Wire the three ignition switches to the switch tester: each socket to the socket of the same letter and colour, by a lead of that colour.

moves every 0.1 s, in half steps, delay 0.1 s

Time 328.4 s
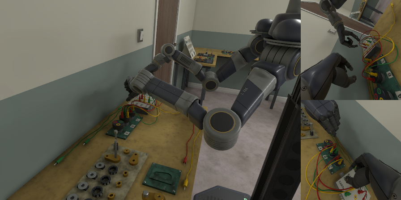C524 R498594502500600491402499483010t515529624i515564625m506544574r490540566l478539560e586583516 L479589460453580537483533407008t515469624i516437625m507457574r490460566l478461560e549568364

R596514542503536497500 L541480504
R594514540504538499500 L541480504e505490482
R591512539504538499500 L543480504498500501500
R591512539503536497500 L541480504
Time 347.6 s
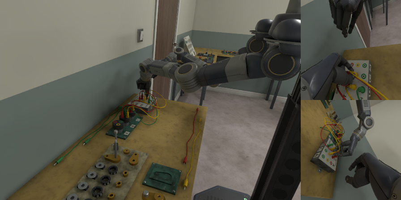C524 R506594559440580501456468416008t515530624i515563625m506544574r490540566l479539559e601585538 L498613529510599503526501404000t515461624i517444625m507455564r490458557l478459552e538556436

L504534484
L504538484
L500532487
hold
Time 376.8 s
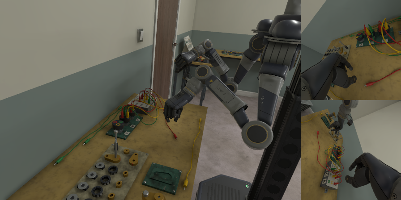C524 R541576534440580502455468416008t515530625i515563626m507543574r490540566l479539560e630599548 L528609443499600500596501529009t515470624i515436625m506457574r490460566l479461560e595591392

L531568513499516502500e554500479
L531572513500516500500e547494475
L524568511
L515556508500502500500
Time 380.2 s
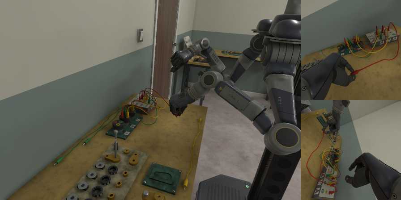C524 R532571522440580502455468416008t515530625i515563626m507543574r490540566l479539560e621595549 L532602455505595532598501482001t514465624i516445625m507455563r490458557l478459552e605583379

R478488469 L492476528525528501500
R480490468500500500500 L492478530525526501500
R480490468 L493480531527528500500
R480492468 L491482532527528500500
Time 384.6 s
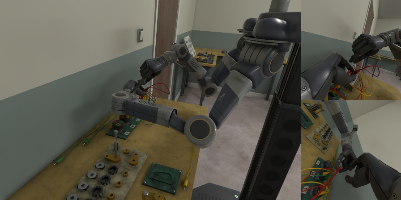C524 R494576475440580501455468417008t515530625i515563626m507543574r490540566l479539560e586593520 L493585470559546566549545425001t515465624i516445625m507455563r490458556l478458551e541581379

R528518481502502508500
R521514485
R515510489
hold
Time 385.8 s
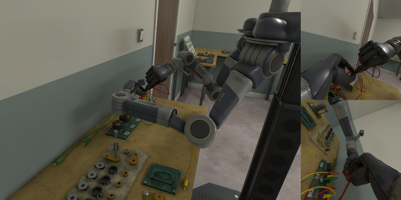C524 R499581470436577503456467417000t515536625i516558626m507543574r490540566l479539560e595598517 L493585470559546566549545425001t515465624i516445625m507455563r490458556l478458551e541581379

Rt500502500i501494500
Rt501506498i501494498
Rt501511497i502489497m500500497r500500498l500500498
Rt501512497r500500497l500500497
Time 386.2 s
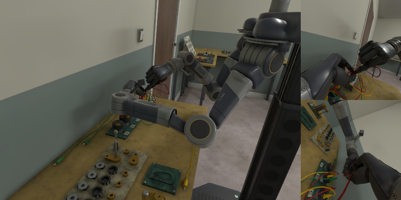C524 R499581470436577503456467417000t515537625i516555626m507543574r490540566l479539560e595598517 L493585470559546566549545425001t515465624i516445625m507455563r490458556l478458551e541581379

Rm500500497
Rm500500497r500500497l501500497
Ri501489496m500500497r500500497
hold
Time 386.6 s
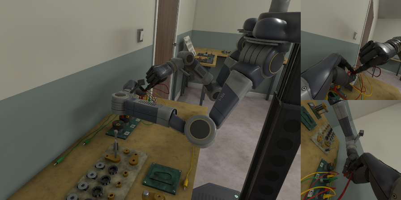C524 R499581470436577503456467417000t515538625i516555627m507543569r491540561l479539555e595598517 L493585470559546566549545425001t514465624i516444625m507455563r490458556l478458551e541581379

Rt501511496m500500497r499501497l500501498 Lt503490497i501508497
Lt501496499i500503499
Lt500501500i500499500
Rm500501498r500501499l500501499 Lt500502500i500498500
Lt500503500i500497500
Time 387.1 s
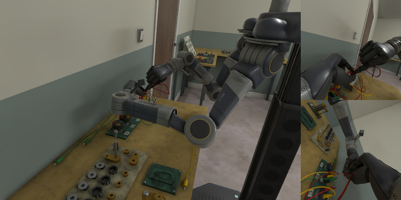C524 R499581471436577503456467417000t515538625i516555626m507544566r490541559l479540553e595598517 L493585470559546566549545425002t514466625i516443626m507455563r490458556l478458551e541581379

Lt500504500i499497500
Rr500501499 Lt500503500
Li500497500m500501503r500501502l500501502
Lt501500500i500497500m500500504r500501504l500501503
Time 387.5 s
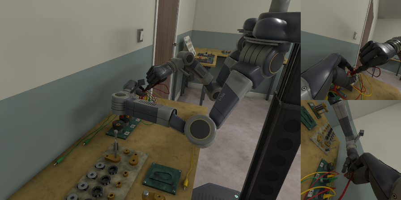C524 R499581471436577503456467417000t515538625i516555626m507545565r490542558l479541553e595598517 L493585470559546566549545425008t514470625i515440626m507455563r490458556l478458551e541581379

Rt500509498i501492498 Lm500502505r500503505l501502506
Rm500500501r500500501l500500501 L499498498m500501506r500501506l500501504
Rm500500502r500500502 L487488483m500499504l500500503
R502498499m500499503 L471478465m500499504r500499503l500500502
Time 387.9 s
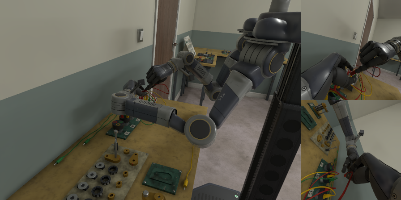C524 R499581471436577503456467417000t514538625i516555627m507544565r490542558l478541553e595598517 L492585469560545566549545425008t515470625i516437626m507457570r490460562l478460556e540580379

R490500495499504496500l501499501 L461478455497500511500r500500502
R476500489495508491500 L459484454494500523500r500500502
R466502483493510485500 L462492457492500528500m500500502l501500501
R459502483492514481500 L468500462491500532500e481470487
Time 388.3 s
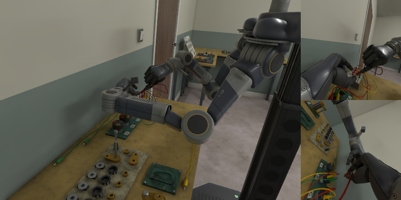C524 R496581469439579504452467419000t514538626i516555626m507544568r490542560l479540554e591596517 L484582460555552565545548424009t515470625i516437626m507456572r490460565l478460558e536576378

R459502483492516480500 L473504466490500535500l500501501
R461502482492516480500 L476506470490500535500l500501501
R461500482492516480500 L477506472490500535500
R464500484490518480500 L477508473490500535500
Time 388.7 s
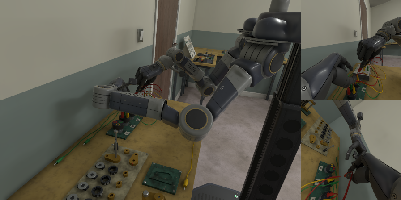C524 R487583465453588505438471427000t514538626i516555626m507544568r490542560l479540554e579590515 L476583452540569561532552421009t515470625i516437626m507456574r490460566l478461559e534571375

R464500486490518480500 L477508473490500535500
R464502486492516481500 L480508475490500535500
R464502486492516481500 L482508474490500535500
R466504485492516480500 L480508475491500534500e502492487
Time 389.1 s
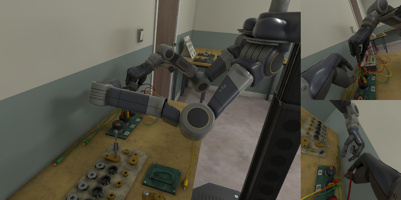C524 R478584461470595504424478439000t514538626i516555626m507544568r490542560l479540554e567580509 L469586445517582554517552416009t515470625i516437626m507456574r490460566l479461560e534569372

R466504485492516480500 L480508475492500536500e504494486
R464508486490516482500 L480510475490500535500e505498490
R464512486490516482500 L479510473490500535500e505498490
R465518488492516480500 L479508473490500535500
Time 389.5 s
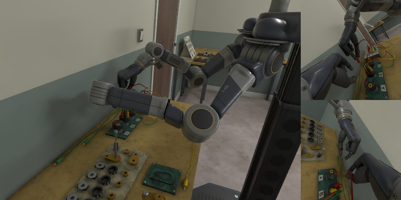C524 R471586458484599501415487449000t514538626i516555626m507544568r490542560l479540554e561574505 L464589439497587549505549413009t515470625i516437626m507456574r490460566l479461560e535568369

R467526487492516480500 L479510473490500535500
R472534490490516482500 L477512472491500534500
R481542493494512487500 L474512470491500534500
R489546497498506494500t501510497i501491497r500500501 L474514468490500535500
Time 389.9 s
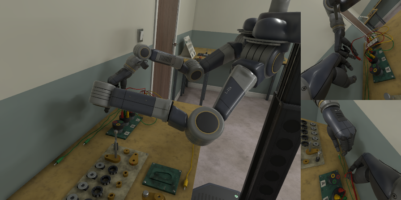C524 R463593454501600494408499461000t514538626i516555626m507544568r490542560l479540554e555563498 L457592432471586542491541409009t515470625i516437626m507456574r490460566l479461560e538570367

R496540499t501509497i501492497 L476514468490500530500
R502532499 L477510473493500525500
R504518501 L487506485496500516500
Rt501509498
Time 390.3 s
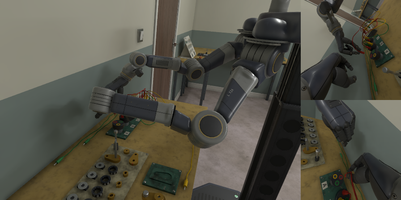C524 R462601454503600494407500462000t514538625i516555626m507544568r490542560l479540554e555563497 L450594425455581537483533407009t515470625i516437626m507456574r490460566l479461560e540571367

hold
R503498503
hold
hold
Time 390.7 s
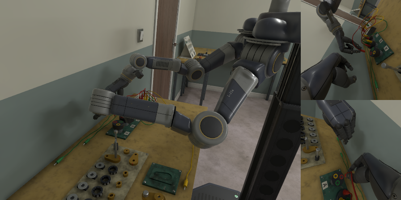C524 R462602454502600494407500462000t514539626i516556626m507544568r490542560l479540554e556564497 L450595425453580537483532407009t515470625i516437626m507456574r490460566l479461560e540571367

hold
L503496503
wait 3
R504504501496502499500
R504512501493502498500
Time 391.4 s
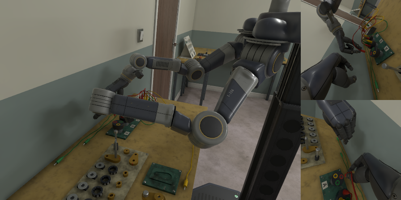C524 R462602454502600494407500462000t514539626i516556626m507544568r490542560l479540554e556564497 L450594425453580537483532407009t515470625i516437626m507456574r490460566l479461560e540571367

R504516501491500498500
R506516500
R504514501496500499500
R502508501
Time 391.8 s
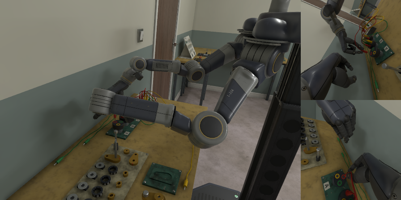C524 R462606453504599489407499463000t514539626i516556626m507544568r490542560l479540554e557566498 L450594425453580537483532407009t515470625i516437626m507456574r490460566l479461560e540571367

R504508501
R504510501
R504510501
R504508501
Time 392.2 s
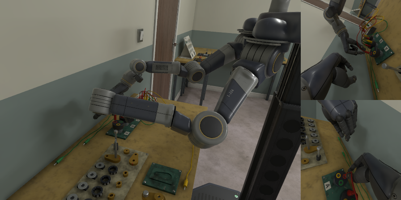C524 R462608453504599488407499463000t514539626i516556626m507544568r490542560l479540554e557566498 L450594425453580537483532407009t515470625i516437626m507456574r490460566l479461560e540571367

R505506503
hold
hold
Rt501510497i501490497
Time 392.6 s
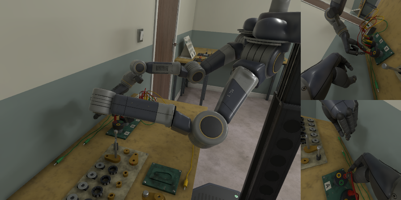C524 R462609453503599487407499463000t514539626i516556626m507544568r490542560l479540554e557566498 L450594425453580537483532407009t515470625i516437626m507456574r490460566l479461560e540571367

R505506503t501511497i502489497m500501499r500500499
R507516502t501512496i502488496m500501498r499500498l500501499
R509528503
R512534505i502488496m500500498r500501498l500501498
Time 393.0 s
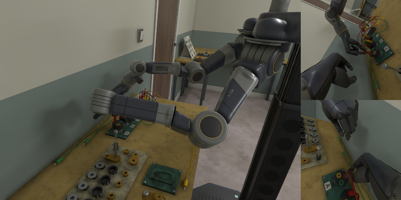C524 R462609453503599487407498463000t514539625i516556627m507544567r490542560l479540554e557567498 L450594425453580537483532407009t515470625i516437626m507456574r490460566l479461560e540571367

R511538507
R511544509
R513550509
R512544507
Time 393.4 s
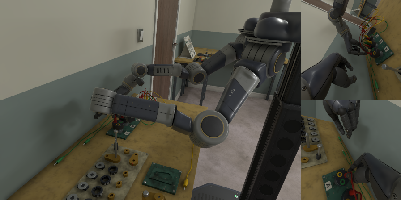C524 R463612453501599486407496463000t514540625i516556627m507544565r490543558l479541552e558568498 L450594425453580537483532407009t515470625i516437626m507456574r490460566l479461560e540571367

R512542507
R510530505
R507518502
R504506501
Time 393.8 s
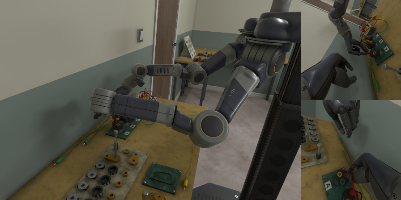C524 R463612454502599487407497463000t514540625i516556627m507544565r490543558l479541552e558568498 L450594425453580537483532407009t515470625i516437626m507456574r490460566l479461560e540571367

R502496499
R502494499
hold
Rt502509497i501491497
